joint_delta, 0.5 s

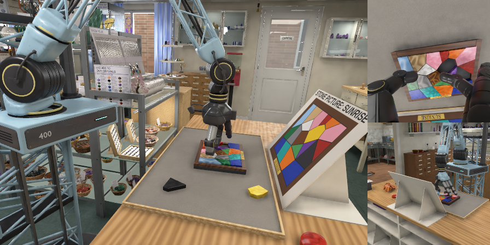R joints -28 31 4 117 -1 32 -64, 553 309 52, 0 3 -100, -12 99 3, 47, tips 0 -36 158, 30 122 160, 0 34 160, -30 124 157. Torso joints 527. Camera 797 -408 383, -44 85 -30, 88 47 4

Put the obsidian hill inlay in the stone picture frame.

R625445490612530446408501t500499500i500504497m500500500r500500500
